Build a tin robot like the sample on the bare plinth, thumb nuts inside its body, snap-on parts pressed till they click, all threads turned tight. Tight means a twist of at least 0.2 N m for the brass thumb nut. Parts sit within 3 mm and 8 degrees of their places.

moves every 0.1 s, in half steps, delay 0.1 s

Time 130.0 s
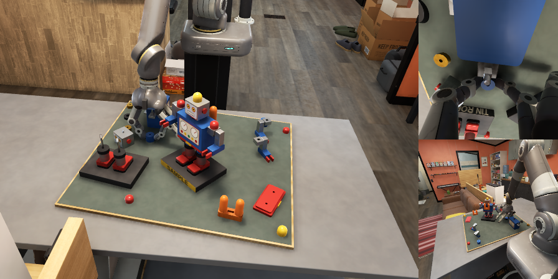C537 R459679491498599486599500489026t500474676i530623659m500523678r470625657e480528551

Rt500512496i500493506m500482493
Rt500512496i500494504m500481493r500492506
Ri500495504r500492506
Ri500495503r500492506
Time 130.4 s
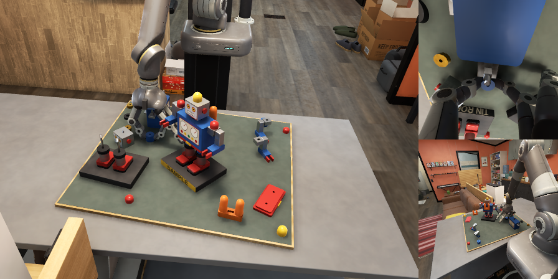C537 R459679491498599486599500489023t500475675i530613667m500521677r470616665e480528551

R498492500i500494504r500492505
R496480501r500496503
R486464498500502500500i500495503
R469448497500504500500i500497501r500498501e508478525
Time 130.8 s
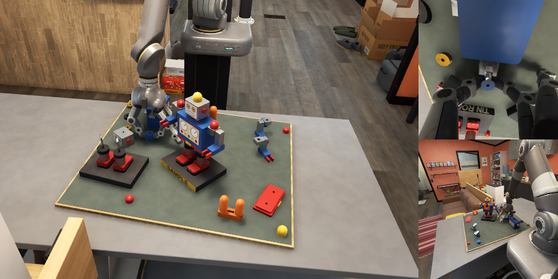C537 R459677491498599487599500489023t500475675i530606671m500521677r470606671e481527552

R449434496500506500500r500500499
R428426496500508500500i500498501
R412424494502510500500i500495502
R406428493502512500500
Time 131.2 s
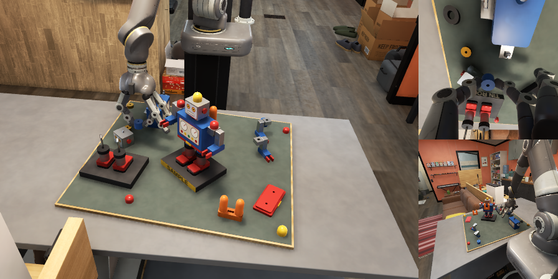C537 R448663490497599486599500485023t500475675i530603673m500521677r470602674e481522559

R413430488500514500500
R430434479500516500500i500496502
R457440461500518500500
R489446437500524500500
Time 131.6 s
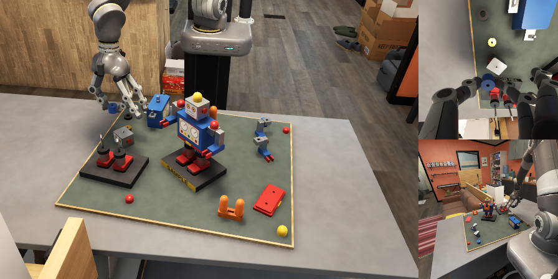C537 R429648488497599487597500475023t500475675i530597675m500521677r470602674e477521563

R517450420502530502500
R537454407500532502500
R548458401500534502500
R550460400500534500500
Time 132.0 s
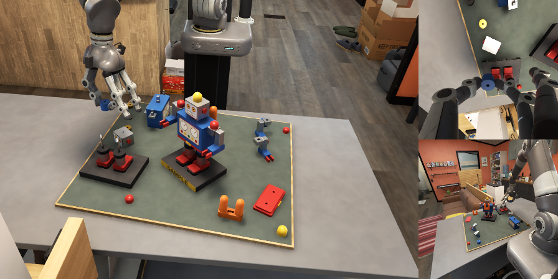C537 R431636471494599488589500455023t500475675i530595676m500521677r470602674e481524555

R546474409500530500500
R536498425500526500500
R527526445500518500500
R515548467498510500500
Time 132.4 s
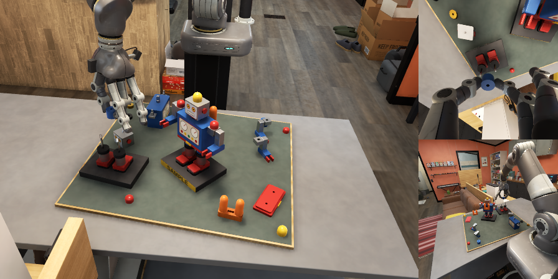C537 R441631451492599491576500435023t500475675i530595676m500521677r470602674e487533543

R506552485498506500500
R500542498
R500526500
R500510502
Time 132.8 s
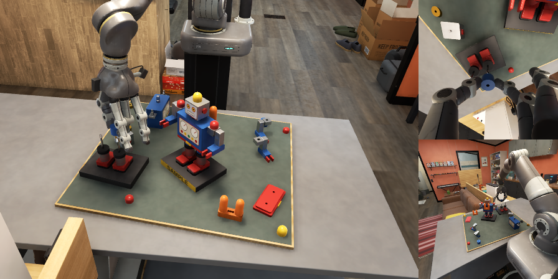C537 R443641447491599492572501430023t500475675i530595676m500521677r470602674e487539538

R500502502
hold
hold
hold
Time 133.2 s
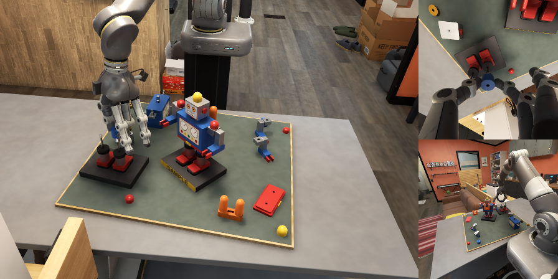C537 R443643447491599491572500431023t500475675i530595676m500521677r470602674e487539538

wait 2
R500502500
R500504500
R500508502498500500500
R498510502
R498510502
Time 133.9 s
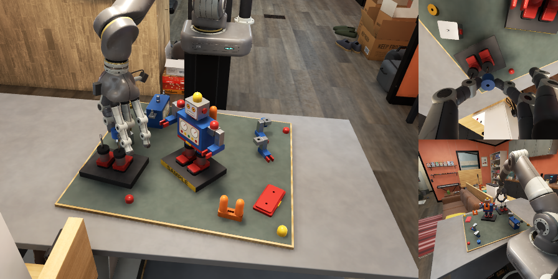C537 R444644447491599490572500431023t500475675i530595676m500521677r470602674e487539538

R500512502
R500510502
R500508500
R500506500
